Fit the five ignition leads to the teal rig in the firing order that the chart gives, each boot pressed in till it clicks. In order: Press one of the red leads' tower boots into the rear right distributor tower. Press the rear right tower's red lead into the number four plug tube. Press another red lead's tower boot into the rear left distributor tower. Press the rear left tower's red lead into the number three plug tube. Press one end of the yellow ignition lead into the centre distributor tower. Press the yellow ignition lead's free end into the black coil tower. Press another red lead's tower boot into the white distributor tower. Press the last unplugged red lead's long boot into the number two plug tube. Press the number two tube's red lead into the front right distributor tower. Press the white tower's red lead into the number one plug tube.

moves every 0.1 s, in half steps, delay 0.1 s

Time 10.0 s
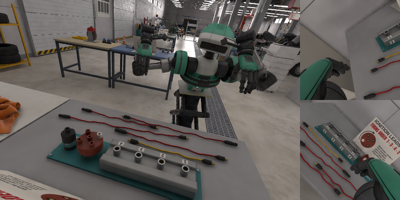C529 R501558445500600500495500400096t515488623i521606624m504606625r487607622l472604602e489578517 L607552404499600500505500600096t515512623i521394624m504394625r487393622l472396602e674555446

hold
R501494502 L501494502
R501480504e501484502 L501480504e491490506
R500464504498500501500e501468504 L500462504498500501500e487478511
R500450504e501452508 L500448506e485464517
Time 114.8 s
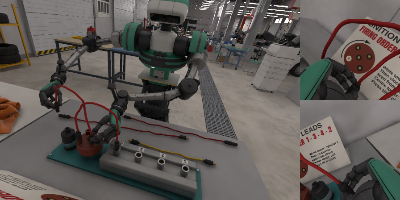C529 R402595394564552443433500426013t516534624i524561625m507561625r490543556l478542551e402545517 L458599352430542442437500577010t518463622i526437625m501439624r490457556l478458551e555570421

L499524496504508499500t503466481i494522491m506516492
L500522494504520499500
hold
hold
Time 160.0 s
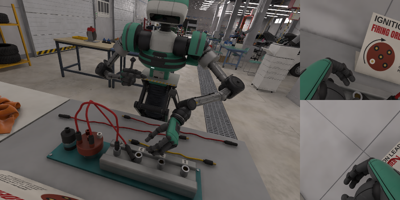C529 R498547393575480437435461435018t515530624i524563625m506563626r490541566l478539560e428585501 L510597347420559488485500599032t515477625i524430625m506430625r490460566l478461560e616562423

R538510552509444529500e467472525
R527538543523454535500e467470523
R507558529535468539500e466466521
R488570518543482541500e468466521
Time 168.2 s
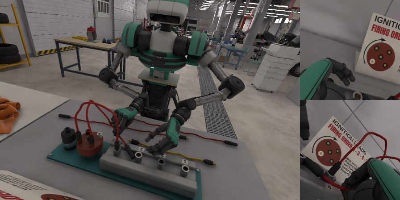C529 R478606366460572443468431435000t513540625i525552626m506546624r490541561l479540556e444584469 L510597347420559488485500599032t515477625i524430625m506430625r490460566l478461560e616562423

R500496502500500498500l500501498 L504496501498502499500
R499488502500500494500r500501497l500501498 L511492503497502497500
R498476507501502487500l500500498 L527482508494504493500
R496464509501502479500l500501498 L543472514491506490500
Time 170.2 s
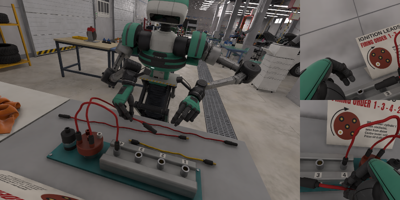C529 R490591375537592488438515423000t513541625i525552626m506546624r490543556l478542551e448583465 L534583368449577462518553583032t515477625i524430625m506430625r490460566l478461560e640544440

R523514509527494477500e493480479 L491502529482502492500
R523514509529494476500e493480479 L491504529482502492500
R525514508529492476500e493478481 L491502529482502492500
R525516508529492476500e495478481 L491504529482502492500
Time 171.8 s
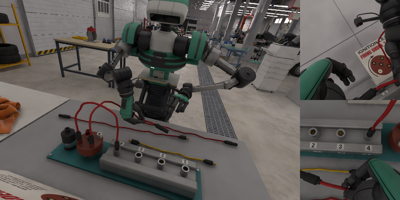C529 R502597380566569530460566437000t513541625i525552626m506546624r490543556l478542551e446572456 L529586380460567437523574563032t515477625i524430625m506430625r490460566l478461560e637552440

L465536501487472499500
L470534495489478499500
L478528487492486500500
L487522481
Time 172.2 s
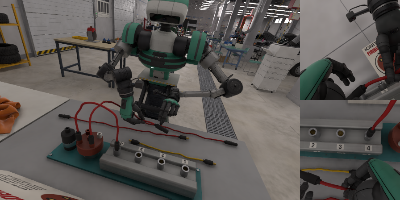C529 R502597380566569530460566437000t513541625i525552626m506546624r490543556l478542551e446572456 L523593379472561426513579560032t515477625i524430625m506430625r490460566l478461560e625569438

L493516481
L496510484
hold
hold
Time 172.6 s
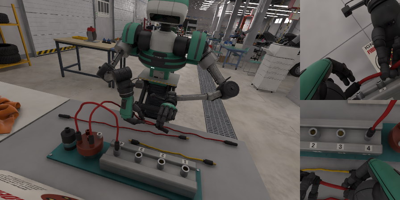C529 R502597380566569530460566437000t513541625i525552626m506546624r490543556l478542551e446572456 L522597375473560425512580559032t515477625i524430625m506430625r490460566l478461560e621572437

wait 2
Lt500495500i500502500m500503500
L500500500t500490500i500508500m500508500
Lt500493500i500511500m500511500
L500500498t500495500i500507500m500505500
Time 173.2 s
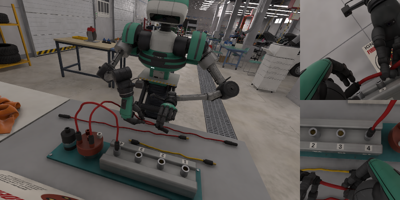C529 R502597380566569530460566437000t513541625i525552626m506546624r490543556l478542551e446572456 L521597375473560425512580559024t515472625i524433625m506433625r490460566l478461560e621572437

Lt500495500i500505500m500505500
L500500500t502483495i499506498m500506497r500500499l501500499
Lt504468485i497514494m499514492r500500497l501500497
Lt505462480i497518492m499517490
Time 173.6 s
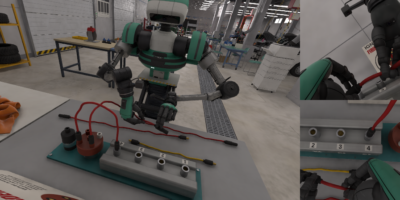C529 R502597380566569530460566437000t513541625i525552626m506546624r490543556l478542551e446572456 L521597375473560425512580559014t515468625i524439626m506439626r490460566l479461560e621573437

Lt504467484i497517493m499516492r500500497l501500497
Lt505465482i497519492m499518491r500500497l501500497
hold
Lt504467483m500516491r500500497l500500498
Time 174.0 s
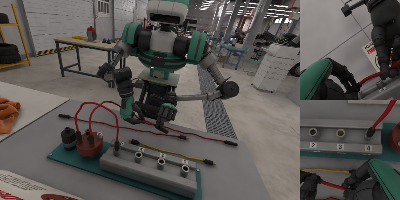C529 R502597380566569530460566437000t513541625i525552626m506546624r490543556l478542551e446572456 L521597375473560425512580559011t515466624i523438625m505440625r490460562l479461556e621573437

Lt504468484i498518493m501515492l500500498
Lt503469485r500499497l500500498
Li499517493l500499498
Lt503470486m498515493
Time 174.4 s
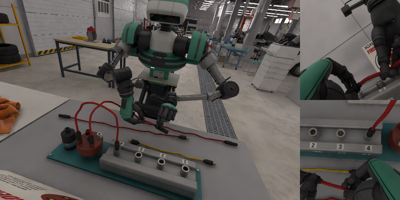C529 R502597380566569530460566437000t513541625i525552626m506546624r490543556l478542551e446572456 L521597375473560425512580559011t515466624i522439625m508440625r490460559l479461553e621573437

Lt503471487i498516494r499499499l500499499
Lt502478491i497511496m498511495
Lt501492498i499504499m499504499r500499500
Lt500501500i500499500m501500500r501501501l500501500
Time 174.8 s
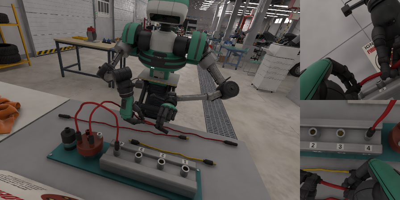C529 R502597380566569530460566437000t513541625i525552626m506546624r490543556l478542551e446572456 L522597375473560425512580559011t515466624i524439625m507439625r490459557l479459552e621573437

Lt500501500m501499500
Lt500501500i500498500m501498500
Lt500501500i500498500m500498500
Lt500504500i500495500m500496500r500500501l501500501
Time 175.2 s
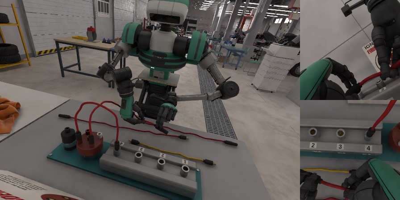C529 R502597380566569530460566437000t513541625i525552626m506546624r490543556l478542551e446572456 L521597375473560425512580559016t515469624i524437625m508437625r491460558l478460552e621573437

Lm499496500r499500503l500500503
Li500499500r499501504
Lm499500500r499500506l500501505
Li499501500r500499504
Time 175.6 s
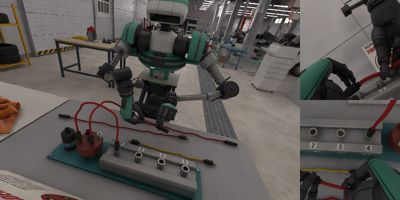C529 R502597380566569530460566437000t513541625i525552626m506546624r490543556l478542551e446572456 L521597375473560425512580559024t515472624i524433625m507433626r490460561l478460554e621573437

L500500498r500499503l501500504
L500502498m499500500r500500502
hold
L500500500
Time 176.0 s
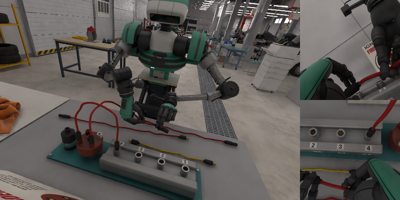C529 R502597380566569530460566437000t513541625i525552626m506546624r490543556l478542551e446572456 L521597374473560425512580559023t515472624i523434625m507434625r490460565l479461559e621573437

hold
hold
Lt500495500i500505500m500505500
hold
Li500505500m500506500
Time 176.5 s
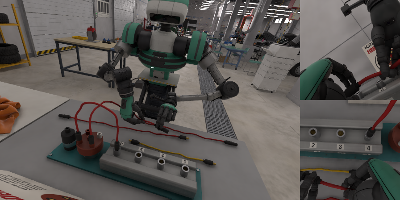C529 R502597380566569530460566437000t513541625i525552626m506546624r490543556l478542551e446572456 L521597374473560425512580559019t515470624i523436625m506436626r490460566l479461560e621573437

Lt500500499i500501500m500501500
Lt502483494i499508497m500508496r500499499l500500499
Lt504467486i498515494m499515492r500500497l500500497
Lt506458478i497521491m499520489
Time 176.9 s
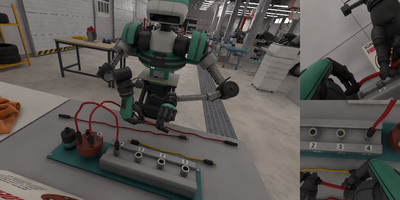C529 R502597380566569530460566437000t513541625i525552626m506546624r490543556l478542551e446572456 L521597374473560425512580559013t515468623i523439625m506439625r490460565l479461559e621573437

Lr500500497l501500497
Lt505460478i496521491m498521489r500500497
L498500500r500500497l501499498
Lt505461479r500500497l500500498
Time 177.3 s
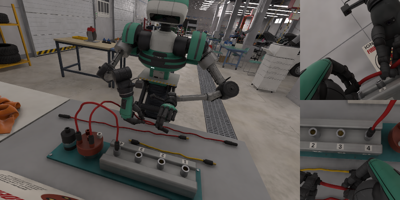C529 R502597380566569530460566437000t513541625i525552626m506546624r490543556l478542551e446572456 L521597374473560425512580559012t515466623i524439625m506439625r490460561l479461555e621573437

Lt506462480i497520491m500520490l500500498
Lt505463481m501519491r500499497l500500498
Lt505464482i496519492m499518491l500499498
Lt504466483i495517493m498518491
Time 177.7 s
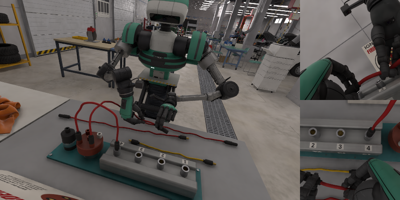C529 R502597380566569530460566437000t513541625i525552626m506546624r490543556l478542551e446572456 L521597374473560425512580559011t515467624i526440625m503440625r490460558l479460553e621573437

Lt504466484m503516492r500499499l500499499
Lt504467484l500499499
hold
Rt507541476i493479489m498484488r500500501 Lt503467485r499499499
